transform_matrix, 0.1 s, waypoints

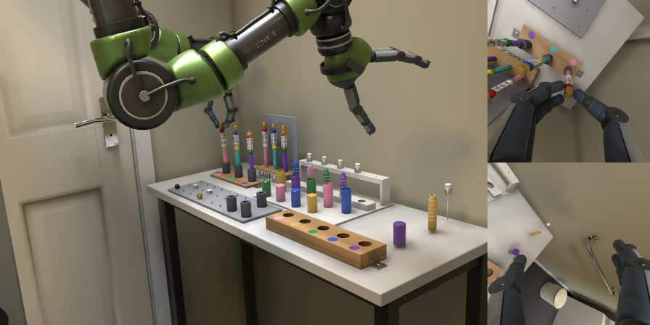R 578 -348 300, 78 -24 -58, 47 -39 79, 126, tips 0 -75 146, 12 74 147, -12 74 147. L 651 365 169, 1 -1 -100, -45 89 -1, 12, tips 0 15 146, 12 -15 147, -12 -13 146. Base. Camera -174 -952 416, 55 80 -24, 81 -58 -7
right matrix: 0.412 0.467 0.783 0.578 0.890 -0.390 -0.236 -0.348 0.195 0.794 -0.576 0.300; gripper: 0.126; thumb: 0.000 -0.075 0.146; index: 0.012 0.074 0.147; middle: -0.012 0.074 0.147
left matrix: -0.893 -0.451 0.005 0.651 -0.451 0.893 -0.006 0.365 -0.002 -0.008 -1.000 0.169; gripper: 0.012; thumb: 0.000 0.015 0.146; index: 0.012 -0.015 0.147; middle: -0.012 -0.013 0.146
base: 0.000 0.000 0.000

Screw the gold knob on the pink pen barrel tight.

right matrix: 0.411 0.467 0.783 0.578 0.890 -0.390 -0.235 -0.348 0.196 0.794 -0.576 0.300
left matrix: -0.659 -0.752 0.001 0.650 -0.752 0.659 0.003 0.366 -0.003 0.001 -1.000 0.169; index: 0.012 -0.015 0.148; middle: -0.012 -0.014 0.147
